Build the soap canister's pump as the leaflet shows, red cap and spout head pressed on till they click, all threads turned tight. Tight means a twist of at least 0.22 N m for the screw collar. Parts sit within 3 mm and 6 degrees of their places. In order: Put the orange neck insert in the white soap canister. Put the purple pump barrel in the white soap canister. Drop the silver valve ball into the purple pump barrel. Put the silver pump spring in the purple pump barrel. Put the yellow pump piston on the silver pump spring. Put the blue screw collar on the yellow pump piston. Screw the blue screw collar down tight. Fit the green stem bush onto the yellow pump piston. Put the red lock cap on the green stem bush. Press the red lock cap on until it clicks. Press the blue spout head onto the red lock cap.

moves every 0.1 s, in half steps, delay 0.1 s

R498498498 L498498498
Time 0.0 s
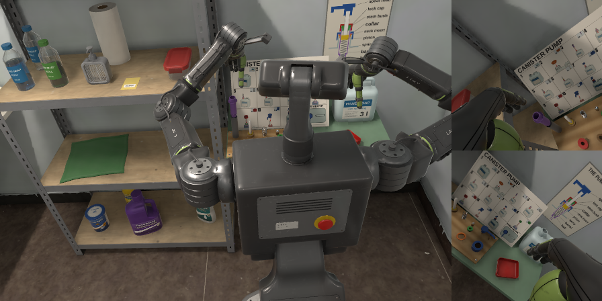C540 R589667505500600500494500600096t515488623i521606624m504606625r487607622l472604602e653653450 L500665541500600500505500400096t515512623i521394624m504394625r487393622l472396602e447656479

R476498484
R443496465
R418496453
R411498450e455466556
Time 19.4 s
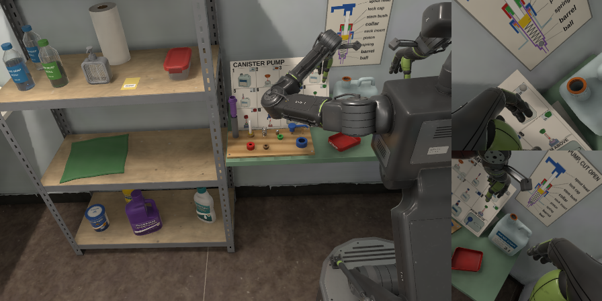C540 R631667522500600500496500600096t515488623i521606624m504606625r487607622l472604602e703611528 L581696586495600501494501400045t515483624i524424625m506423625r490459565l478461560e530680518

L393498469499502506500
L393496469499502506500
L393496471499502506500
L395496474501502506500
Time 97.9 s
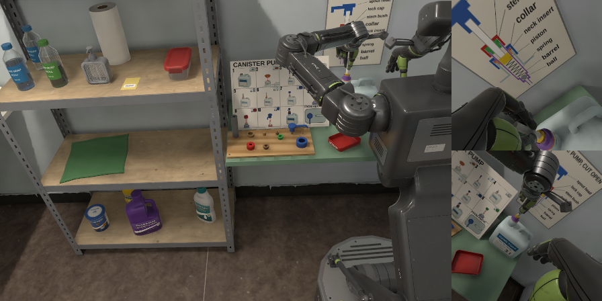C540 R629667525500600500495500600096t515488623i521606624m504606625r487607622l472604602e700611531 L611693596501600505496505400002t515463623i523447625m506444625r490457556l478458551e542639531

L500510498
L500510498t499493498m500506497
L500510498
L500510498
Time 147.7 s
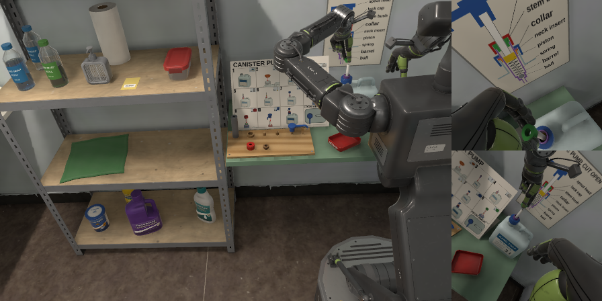C540 R629667525500600500495500600096t515488623i521606624m504606625r487607622l472604602e700610531 L610684597522596483495484401017t515470624i523440625m506437625r490458556l478458551e540642530

Lm500505498
hold
hold
hold
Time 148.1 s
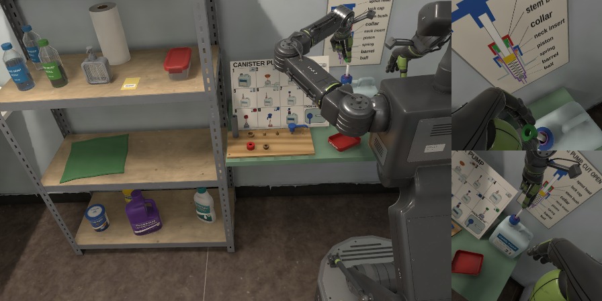C540 R629667525500600500495500600096t515488623i521606624m504606625r487607622l472604602e700610531 L609684597522596484495484401017t515470624i523440625m506437625r490458556l478458551e540642530

hold
L501498496
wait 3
L502500498
L504504499500500502500
L504508499
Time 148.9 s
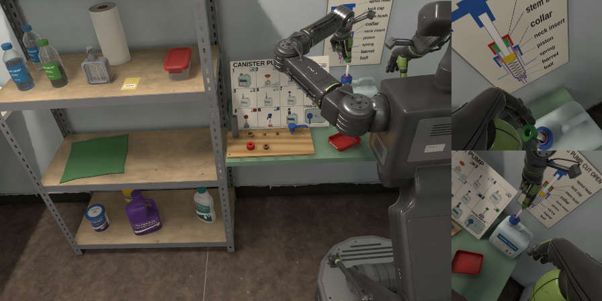C540 R629667525500600500495500600096t515488623i521606624m504606625r487607622l472604602e700610531 L609684597522596484495484401017t515470624i523440625m506437625r490458556l478458551e540642530

L502508498
L502508498
L503504496
L505502495
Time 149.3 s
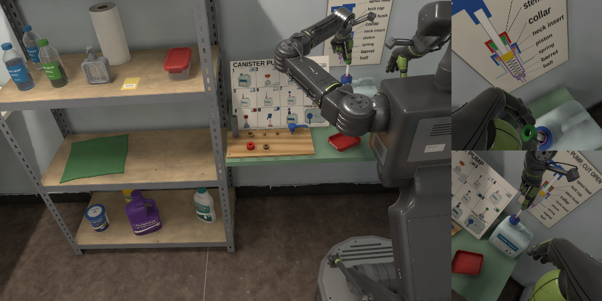C540 R629667525500600500495500600096t515488623i521606624m504606625r487607622l472604602e700610531 L610686597521596484495484401017t515470624i523440625m506437625r490458556l478458551e540643530

L507502495
L507502495505500507500
L507500493513500518500
L509498493518500525500
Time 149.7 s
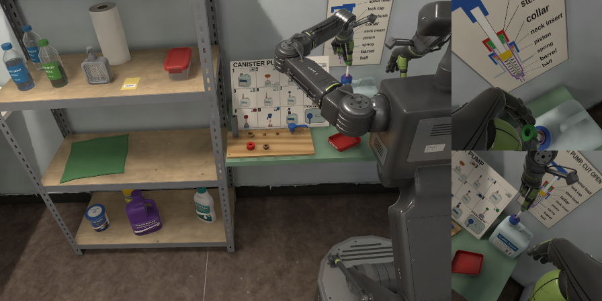C540 R629667525500600500495500600096t515488623i521606624m504606625r487607622l472604602e700610531 L611687597519597485496485401017t515470624i523440625m506437625r490458556l478458551e541643531

L509500493520500527500
L505502495517500523500
L503506496
L500506498503500505500
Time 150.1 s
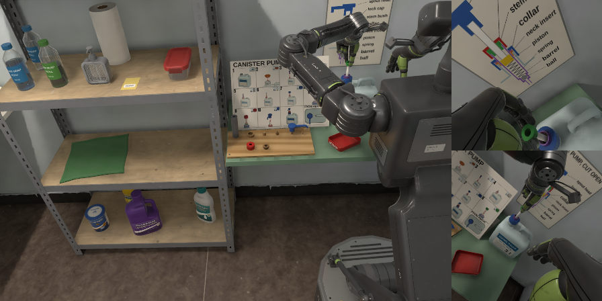C540 R629667525500600500495500600096t515488623i521606624m504606625r487607622l472604602e700610531 L611688596501600498497498400017t515470624i523440625m506437625r490458556l478458551e544639531

hold
Lt500493499i500502500m500506498
hold
hold
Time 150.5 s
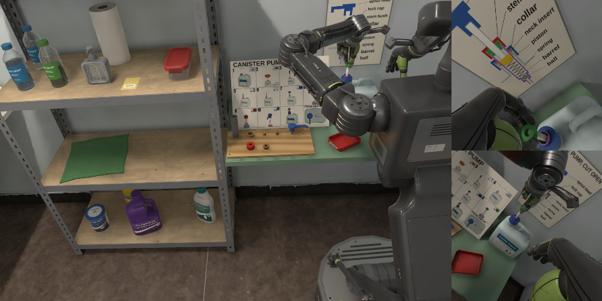C540 R629667525500600500495500600096t515488623i521606624m504606625r487607622l472604602e700610531 L611689596499600499497499400017t515470624i523439625m506437625r490458556l478458551e544640532

L500518498
L500540498
L500546498e499520504
L500536500e500512502
